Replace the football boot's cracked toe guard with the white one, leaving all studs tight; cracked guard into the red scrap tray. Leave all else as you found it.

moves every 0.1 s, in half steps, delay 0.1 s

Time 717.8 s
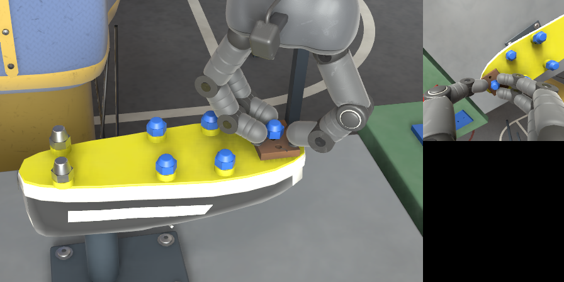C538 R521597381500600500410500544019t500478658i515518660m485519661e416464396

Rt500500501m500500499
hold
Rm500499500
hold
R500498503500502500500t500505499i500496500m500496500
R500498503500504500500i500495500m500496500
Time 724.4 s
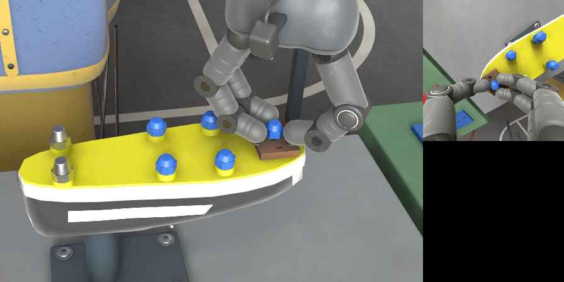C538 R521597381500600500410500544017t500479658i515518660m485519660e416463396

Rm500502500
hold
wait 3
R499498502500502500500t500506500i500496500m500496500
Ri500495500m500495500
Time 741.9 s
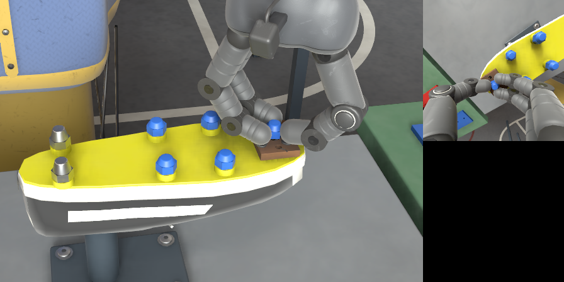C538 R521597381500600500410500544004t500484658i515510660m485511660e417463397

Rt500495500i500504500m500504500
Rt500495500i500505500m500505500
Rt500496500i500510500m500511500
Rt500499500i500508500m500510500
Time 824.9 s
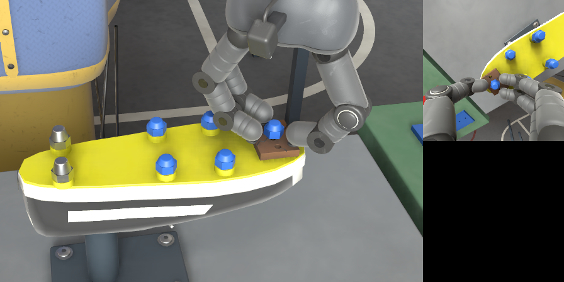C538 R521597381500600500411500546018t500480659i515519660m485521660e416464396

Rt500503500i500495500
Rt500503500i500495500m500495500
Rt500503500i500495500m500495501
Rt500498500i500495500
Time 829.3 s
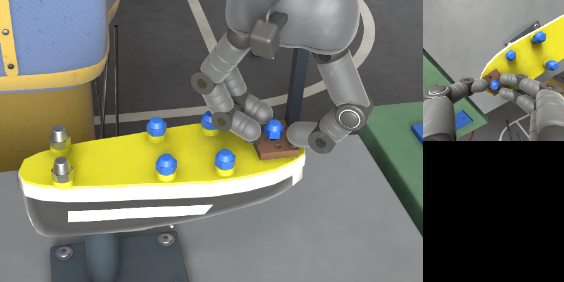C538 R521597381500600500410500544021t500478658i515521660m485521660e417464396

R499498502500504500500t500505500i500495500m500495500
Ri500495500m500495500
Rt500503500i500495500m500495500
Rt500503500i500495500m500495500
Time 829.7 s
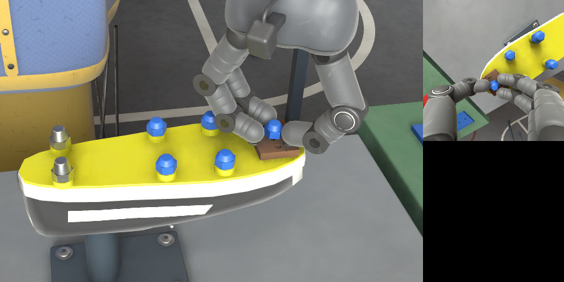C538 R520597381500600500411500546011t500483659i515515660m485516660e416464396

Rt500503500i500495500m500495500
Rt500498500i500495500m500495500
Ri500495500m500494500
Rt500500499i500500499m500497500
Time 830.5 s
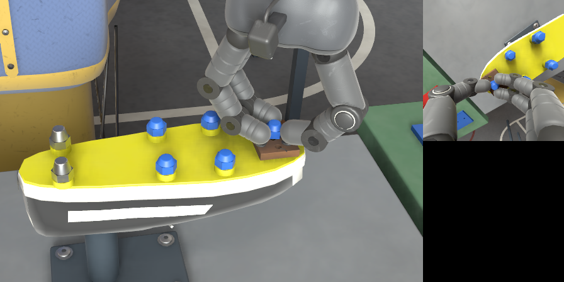C538 R520597381500600500410500544005t500484658i515510660m485511660e417464396

Rt500497500i500501500m500500501
Rt500496500i500503500m500502500
Rt500495500i500504500m500503500
Rt500495500i500505500m500504500
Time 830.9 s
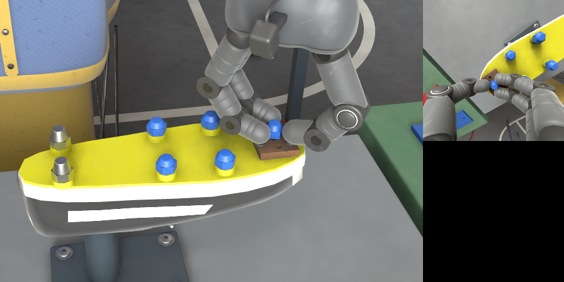C538 R520597381500600500410500544009t500481658i515512660m485513661e417464396

Ri500508500m500510499
Rt500499500m500510499
Rm500505499
hold
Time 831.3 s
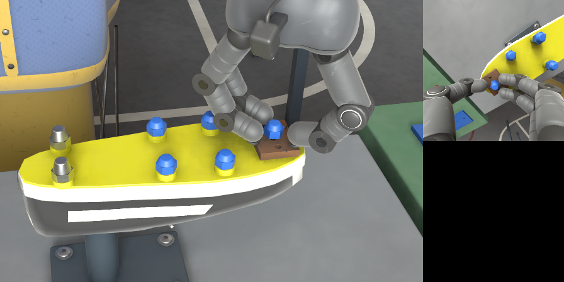C538 R521597381500600500410500544021t500477658i515519660m485522660e417464396

Rm500498500
hold
R500498503500502500500
R500498503500504500500t500504500i500496500m500496500
R499498502500504500500t500505500m500495500
Ri500495500m500495500
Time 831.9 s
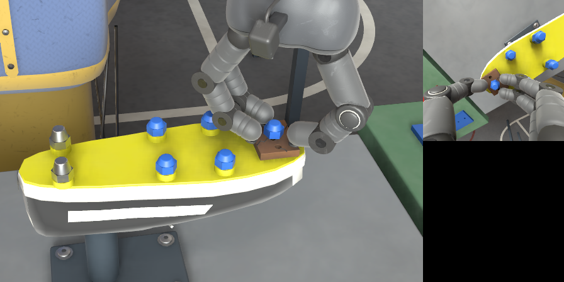C538 R521597381500600500411500545017t500479658i515519660m485519660e417464396

R499498504498502499500t500503500i500495500m500495500
Rt500503500i500495500m500495500
R499498502500500500500i500495500m500495500
Rt500498500i500495500m500495500
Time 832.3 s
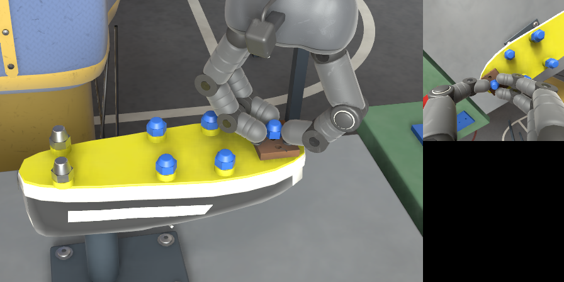C538 R520597381500600500411500546009t500483658i515514660m485514660e416464396

Ri500495500m500495500
R500498503t500500501i500501500m500499500
R502498501500498500500t500503499i500500499m500499499
R502498501t500505498i500498498m500498498
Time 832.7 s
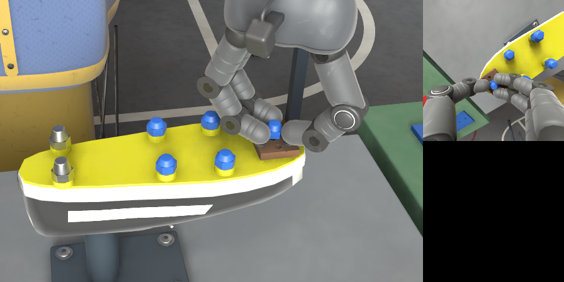C538 R520597381500600500411500546006t500483659i515511660m485511661e416464396

R500498503500496500500t500505497m500496497e505498507
Rt500503499m500497499
Rt500501500i500499500m500499500
R499498502500498500500t500498500i500501500m500501500
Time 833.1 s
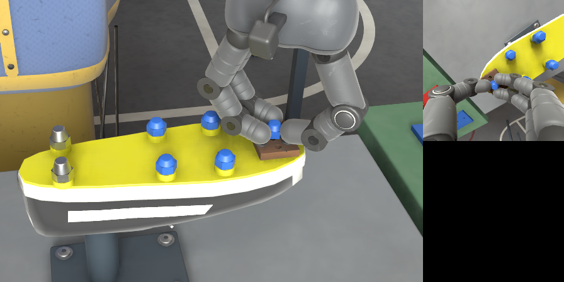C538 R520597381500600500410500544004t500484658i515510660m485511660e417463397

Rt500497500i500503500m500503500
Rt500496500i500504500m500504500
Rt500495500i500505500m500505500
Ri500508500m500509500
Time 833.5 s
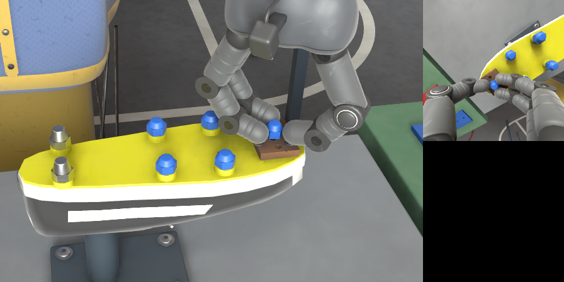C538 R520597381500600500410500543012t500480658i515514660m485514660e417463397

Rt500498500m500507500
Rm500504500
hold
hold
R502496501500504500500
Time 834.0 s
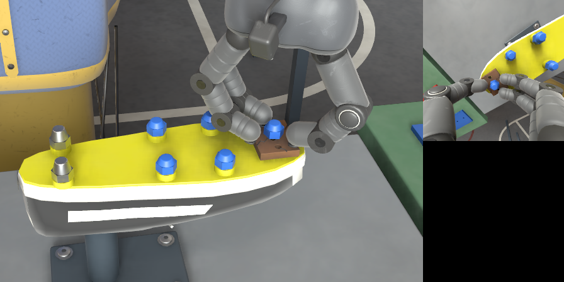C538 R520597381500600500410500543021t500478658i515521660m485521660e417463397

R502496501500508500500t500506500i500496500m500496500
Ri500495500m500495500
Rt500505500m500495500
Rt500503500i500495500m500495500
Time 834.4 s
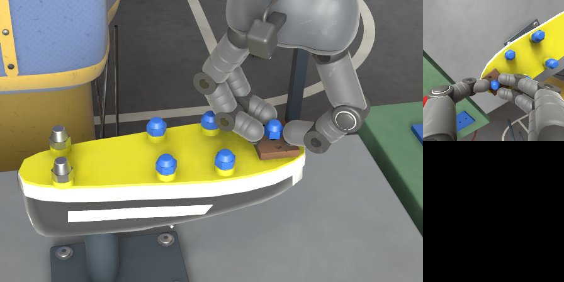C538 R521597381500600500411500546012t500483658i515517660m485517660e417464396

Rt500503500i500495500m500495500
Ri500495500m500495500
Rt500498500i500495500m500495500
Ri500501500m500494500
Rt500501500i500500499m500499499
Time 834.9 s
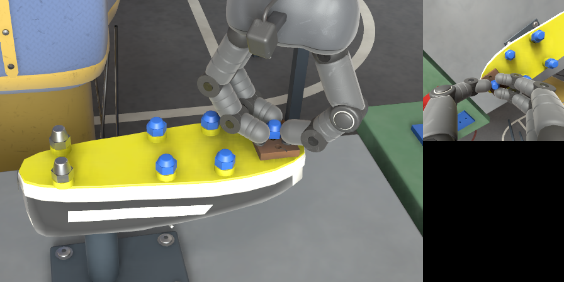C538 R521597381500600500411500546006t500484659i515511660m485512661e417464396

R502498501500496500500t500504499i500499499m500498498
Rt500505497i500496498m500497497
R502498501500496500500t500503498i500497499m500497498
Rt500499500i500499500m500499500
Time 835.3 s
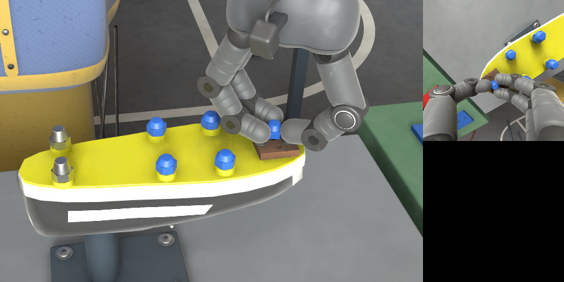C538 R521597381500600500410500545004t500485658i515512660m485511660e417464396

Rt500498501i500501500m500501501
Rt500496501i500503500m500502500
Rt500495500i500504500m500504500
Rt500495500i500505500m500505500
Rt500496500i500508500m500509499
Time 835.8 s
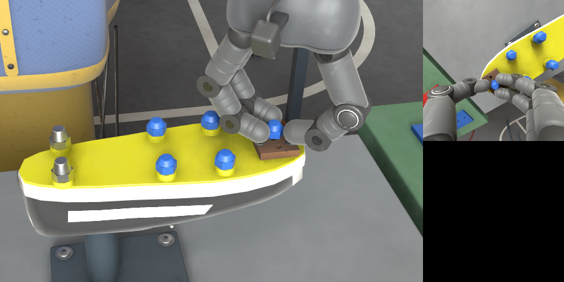C538 R521597381500600500410500544010t500481659i515514660m485513661e417464397

Rt500498500i500505500m500508499
Rm500504499
hold
Rm500499500
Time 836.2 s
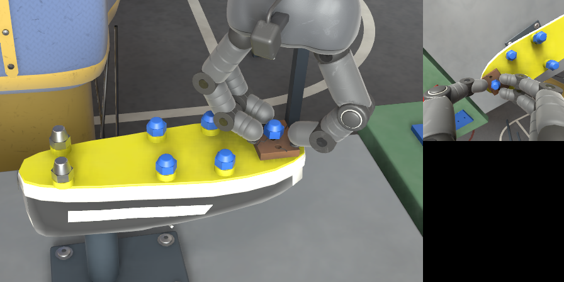C538 R521597381500600500410500544021t500478658i515520660m485521660e417464397

hold
R498498503498502499500
R496498502498504499500t500505500i500496500m500496500
R498498503500504500500i500495500m500495500
hold
Rt500503500i500495500m500495500
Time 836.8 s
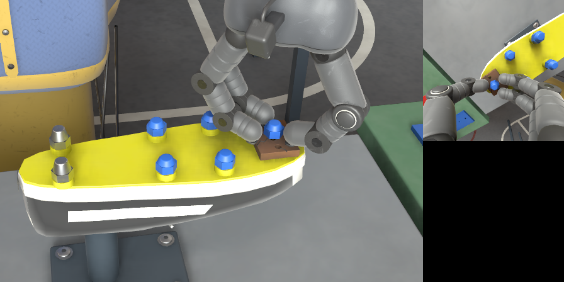C538 R520597381500600500411500546015t500481658i515518660m485518660e416463396

Rt500503500i500495500m500495500
R499498502t500503500i500495500m500495500
Rt500499500i500495500m500495500
Ri500495500m500495500
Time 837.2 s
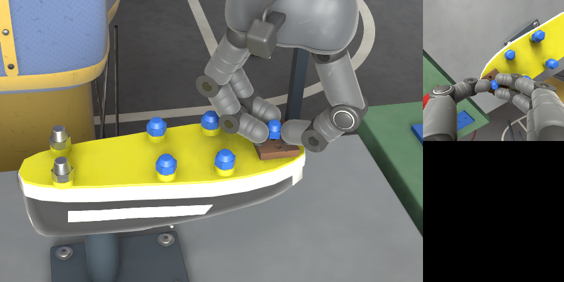C538 R520597381500600500411500546006t500483659i515510660m485511660e416464396

Ri500501500m500495500
Rt500502499i500500499m500500499
R502500501499498502500t500505498i500499498m500499498
R502500501499496502500t500506497i500496498m500498497
R500498503500496500500t500503499i500497499m500498499
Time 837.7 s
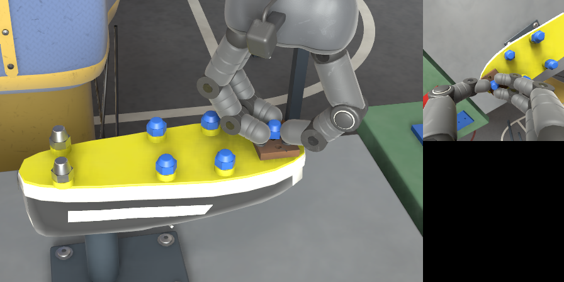C538 R520597381500600500410500545004t500485658i515510660m485511660e417463397

Rt500501500i500499500m500499500
Rt500499500i500501500m500500501
Rt500498500i500502500m500501500
Rt500496500i500503500m500503500
Rt500496500i500504500m500504500
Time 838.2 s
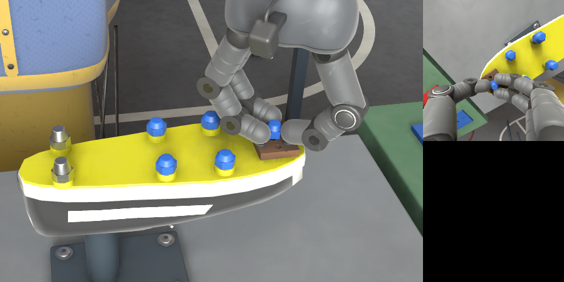C538 R520597381500600500410500544006t500483658i515511660m485512660e417463397

Rt500494500i500509500m500509500
Rt500497500
Rt500499500m500505500
Ri500502500
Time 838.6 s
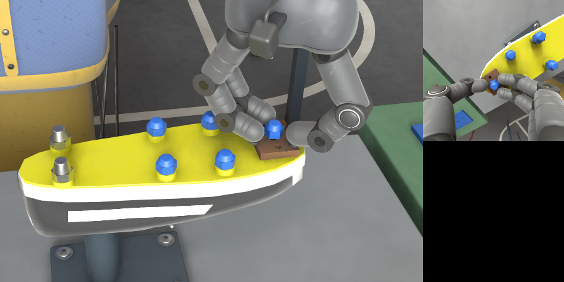C538 R520597381500600500410500544019t500478658i515519660m485519660e417463397

hold
hold
R500498500500502500500
R500498500500506500500t500505500i500496500m500496500
Ri500495500m500495500
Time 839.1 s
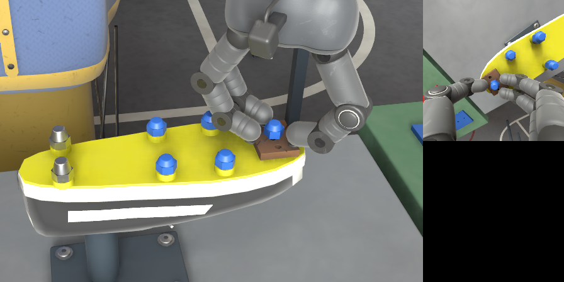C538 R520597380500600500411500545019t500479658i515520660m485520660e417464396

Rt500505500m500495500
Rt500503500i500495500m500495500
Rt500503500i500495500m500495500
Rt500499500i500495500m500495500
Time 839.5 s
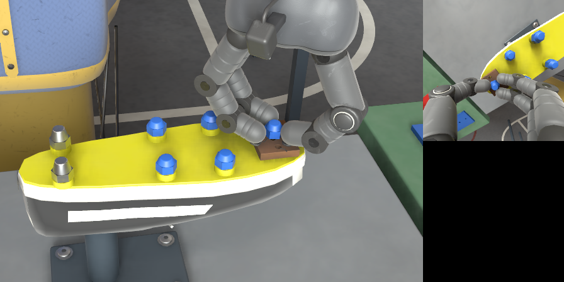C538 R520597380500600500411500546008t500484659i515514660m485514661e416464396

Rt500498500i500495500m500494500
Ri500495500m500494499
Rt500501500i500500499m500499499
R502498501500498500500t500503499i500499499m500498498
R502498501500496500500t500505498i500498498m500497497
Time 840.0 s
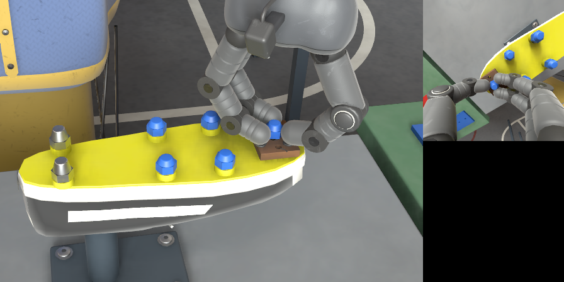C538 R520597381500600500411500546006t500483659i515510660m485511661e416464396

R502498501500496500500m500497498
Rt500500499i500499500m500499500
R499498502500498500500t500497501i500501501m500501501
Rt500496500i500502500m500502500
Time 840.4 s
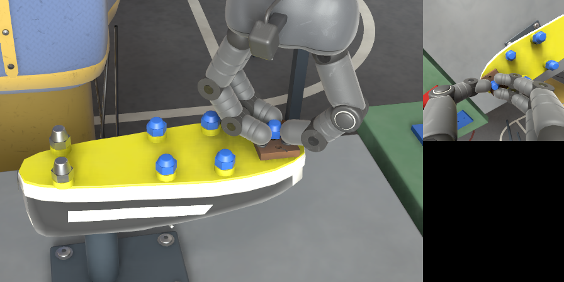C538 R520597381500600500410500544005t500484658i515510660m485512661e416464396

Rt500495501i500504500m500504500
R502498501t500495500i500505500m500505500
Rt500496500i500509500m500510500
Rt500499500i500507500m500509499
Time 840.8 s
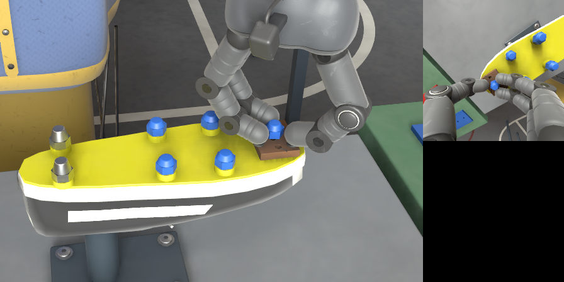C538 R521597380500600500410500543013t500479659i515514660m485515661e417464396

Rm500504499
hold
Rm500498500
hold
R498498503500504500500
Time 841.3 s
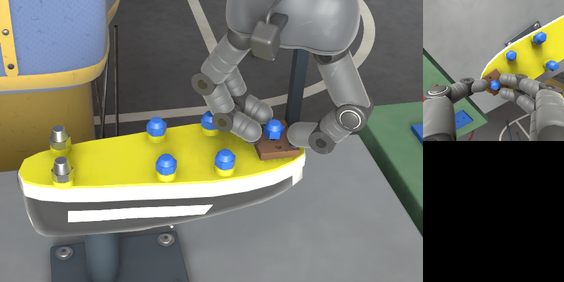C538 R521597380500600500410500543021t500478659i515521660m485521660e417464396

R498498503500506500500t500505500i500496500m500496500
Ri500495500m500495500
R500498503498502499500i500495500m500495500
Rt500503500i500495500m500495500
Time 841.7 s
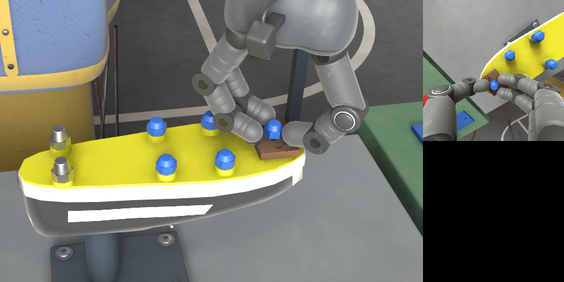C538 R520597381500600500411500546012t500482659i515516660m485516660e416464396

Rt500503500i500495500m500495500
Rt500500499i500495500m500495500
Rt500498500i500495500m500495500
Ri500495500m500495500
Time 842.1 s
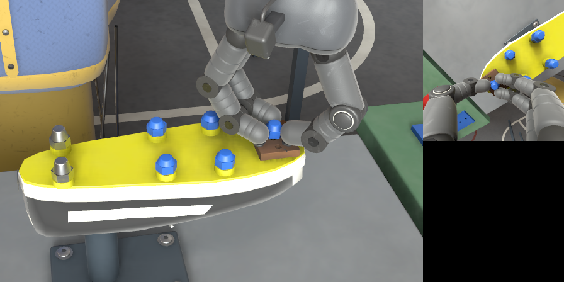C538 R520597381500600500411500546007t500483659i515511660m485512660e416464396

R500498503500498500500t500501499i500499499m500499499
R502498501t500504498i500499498m500499498
R502498501500496500500t500505498i500498498m500498498
Rt500503499i500498499
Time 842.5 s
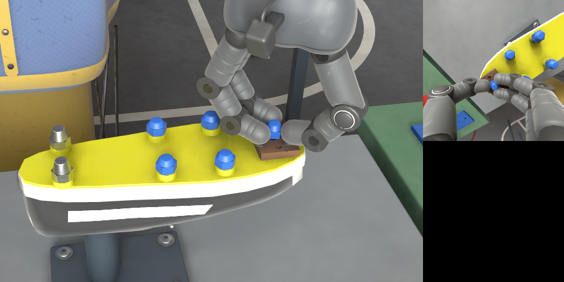C538 R520597381500600500411500545005t500483658i515510660m485511660e416464396

R499496502499496502500t500499500i500499500m500499500
Rt500497500i500501500m500501500
R500498503500500500500t500496500i500502500m500502500
Rt500496500i500504500m500504500
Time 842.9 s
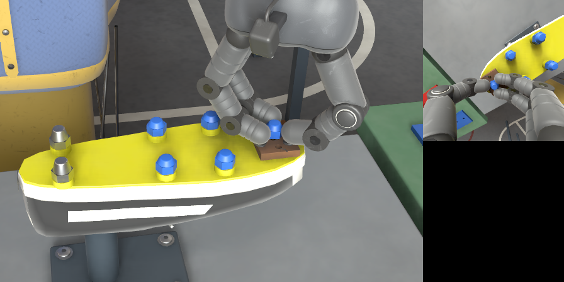C538 R520597381500600500410500543008t500481658i515511660m485512660e417463397

Rt500495500i500505500m500505500
Ri500510500m500509500
Rt500499500i500507500m500507500
Rm500504500
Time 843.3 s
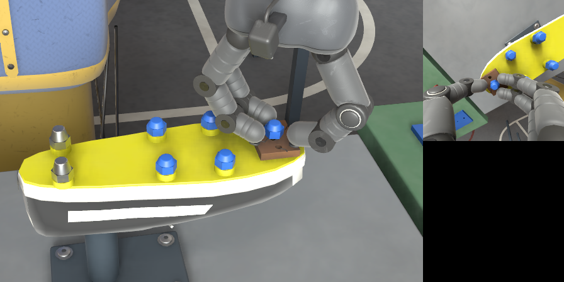C538 R520597381500600500410500544019t500477658i515518660m485518660e416463396

Ri500501500
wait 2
R500498500500502500500
R500496500500506500500t500505500i500496500m500496500
Ri500495500m500495500
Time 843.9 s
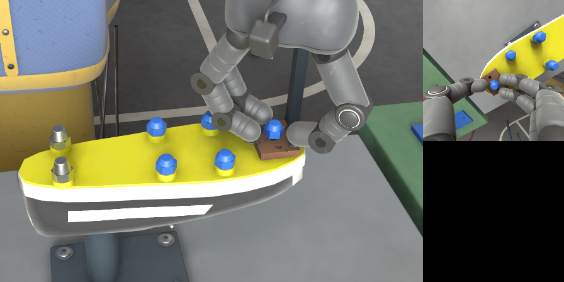C538 R520597380500600500410500545021t500478658i515521660m485521660e416464396

R500498503t500505500i500495500m500495500
Rt500503500i500495500m500495500
Rt500503500i500495500m500495500
Rt500503500i500495500m500495500
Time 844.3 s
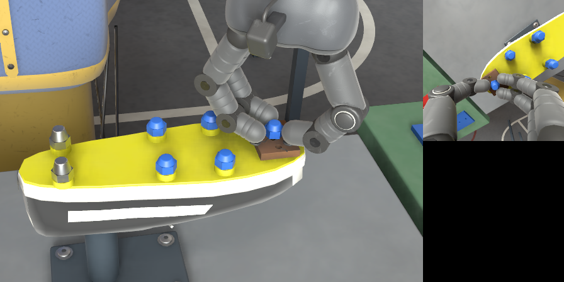C538 R521597380500600500411500546009t500483658i515514660m485515660e416464396

Rt500504500i500495500m500495500
Rt500498500i500498500m500494500
Rt500500499m500499499
R499498502500498500500t500502499i500498499m500498498
R502498501500496500500t500505498i500497498m500497497
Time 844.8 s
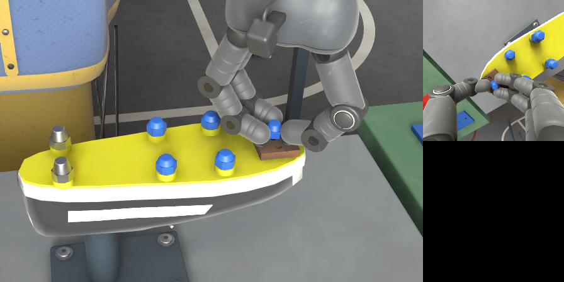C538 R520597381500600500411500546005t500483659i515511661m485511661e416464396

R502498501500496500500t500503498i500498498m500497498
Rt500500499i500499500m500499500
R499498502t500498500i500501500m500501500
Rt500496500i500503500m500502500
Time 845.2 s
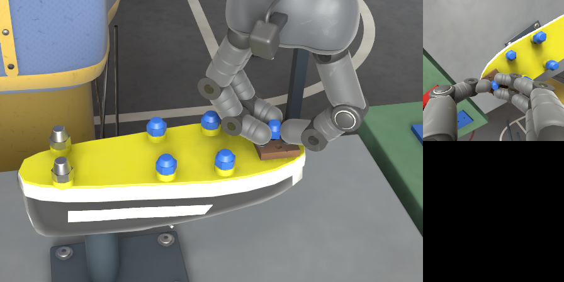C538 R521597381500600500410500544005t500484658i515511660m485512661e417464396

Rt500495500i500504500m500504500
Rt500495500i500505500m500505500
Rt500496500i500508500m500509500
hold
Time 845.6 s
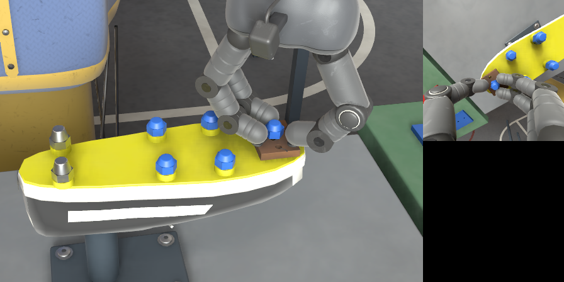C538 R521597380500600500410500544016t500478658i515517660m485517661e416464396

Ri500504500m500504500
Rt500500501
Rm500499500
Rm500499499
R500498503500502500500
R500498503500504500500t500505500i500495500m500495500
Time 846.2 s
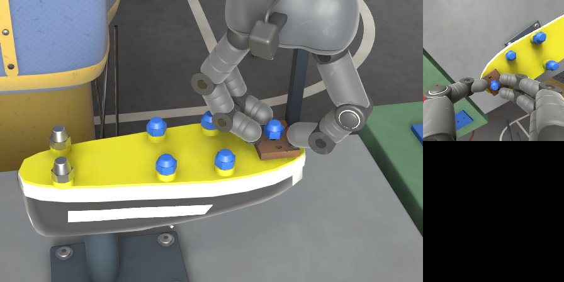C538 R521597380500600500410500544021t500478659i515521660m485521660e416464396

R500498503500504500500m500495500
Rt500505500i500495500m500495500
Rt500504500i500495500m500495500
Rt500503500i500495500m500495500
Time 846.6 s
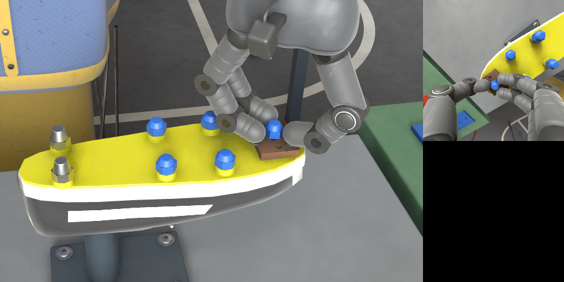C538 R521597381500600500411500546012t500482659i515516660m485516660e416464396

Rt500503500i500495500m500495500
Rt500499500i500494500m500495500
Rt500498499i500500499m500494499
Rt500501499i500499499m500499499
R500498503500498500500t500505498i500498498m500499498
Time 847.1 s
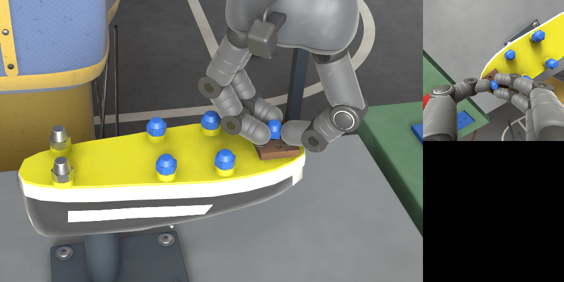C538 R520597381500600500411500546005t500483659i515511661m485511661e416464396

R502498501500496500500t500507497i500496498m500498498
R500498503500496500500t500504498i500497499m500498499
Rt500500499i500499500m500499500
Rt500497500i500501500m500501500
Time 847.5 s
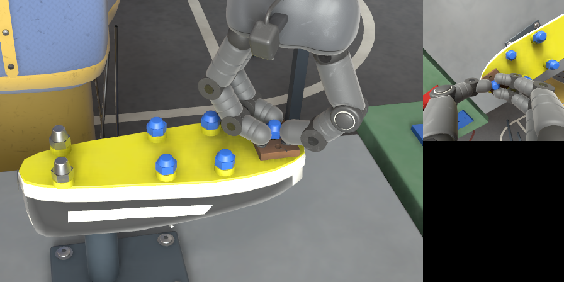C538 R521597381500600500410500544004t500485659i515511660m485511660e416464396

Rt500496500i500503500m500502500
Rt500496500i500504500m500504500
Rt500495500i500505500m500505500
Ri500509500m500508500
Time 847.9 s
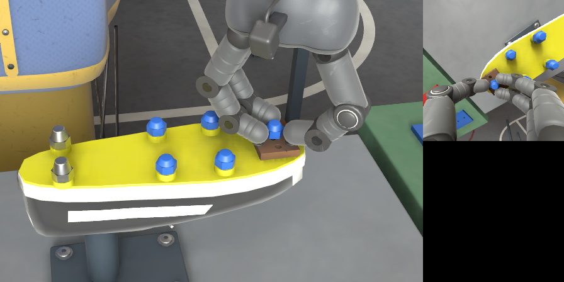C538 R521597381500600500410500544011t500481659i515514660m485514660e416464396

Ri500506500m500506500
hold
hold
hold
R500498500500502500500
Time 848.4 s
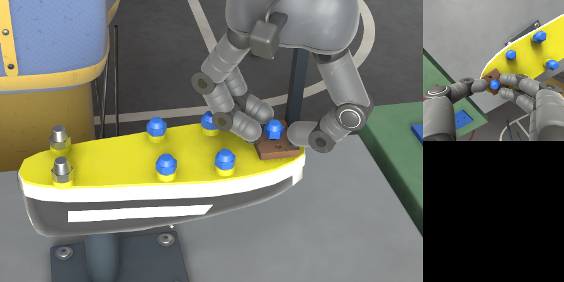C538 R521597381500600500410500544021t500478659i515521661m485521660e416464396

R498498499500504500500t500506500i500495500m500495500
R500498500499504502500
Rt500506500i500494500m500495500
R500498503498502499500t500504500i500494500m500494500
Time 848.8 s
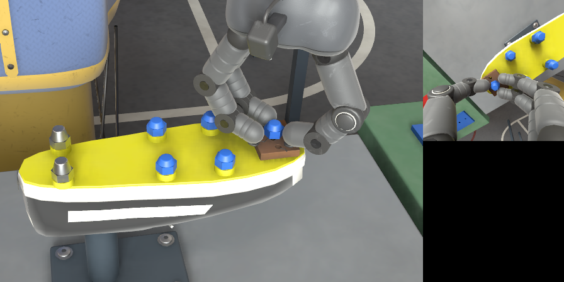C538 R521597380499600500411500546011t500483659i515516661m485516660e417464396

Ri500494500m500494500
R498498503500500500500t500503500i500494500m500494500
Rt500498499i500494499m500494499
Rt500500499i500499499m500498499
R502498501500498500500t500503498i500499498m500498498
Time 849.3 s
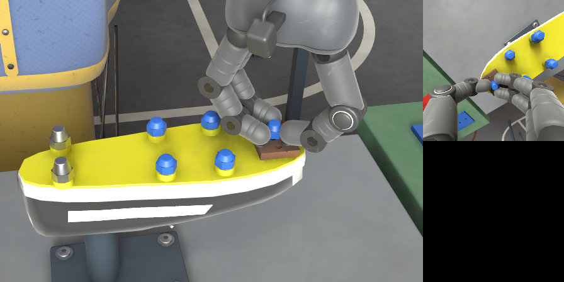C538 R520597381500600500411500546005t500484659i515510661m485512661e416464396

R502498501500496500500t500505498i500498498m500497498
R502498501500496500500t500505497i500497498m500496497
Rt500503498m500497498
R499498502500498500500t500501500i500499500m500499500
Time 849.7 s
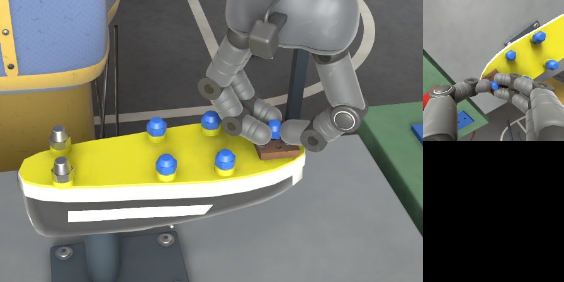C538 R521597380500600500410500544004t500485658i515510660m485512661e417464396

Rt500498500i500501500m500501500
Rt500497500i500503500m500502500
Rt500496500i500504500m500504500
Rt500495500i500505500m500505500
